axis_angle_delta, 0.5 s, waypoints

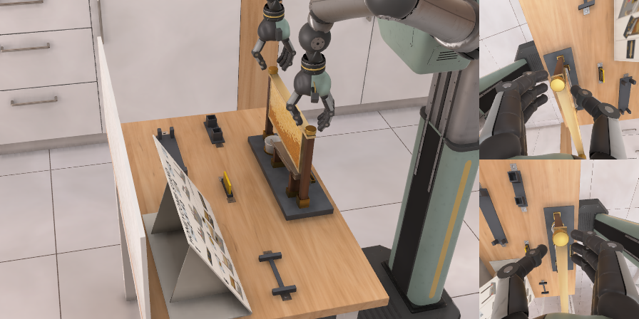R 390 -217 303, -5 -1 -100, -100 -1 5, 38, tips 0 -29 145, 23 27 147, 0 27 147, -23 27 146. L 392 110 311, -5 2 -100, 94 -35 -5, 37, tips 0 28 145, 23 -26 147, 0 -26 146, -23 -26 146. Base. Camera 986 1497 1266, -23 -78 -59, -97 26 3

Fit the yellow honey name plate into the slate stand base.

right position: 6.4 6.9 2.3; rotation: -0.03 -0.11 -0.99 21.6; gripper: 7.7; thumb: 0.0 -2.1 0.0; index: 0.0 2.1 0.0; middle: 0.0 2.1 0.0; ring: 0.0 2.1 0.0
left position: 0.0 0.1 0.2; rotation: 0.56 0.83 -0.09 0.2; gripper: 3.7; thumb: 0.0 0.0 0.0; index: 0.0 0.0 -0.1; middle: 0.0 0.0 0.0; ring: 0.0 0.0 0.0
base: 0.0 0.0 0.0
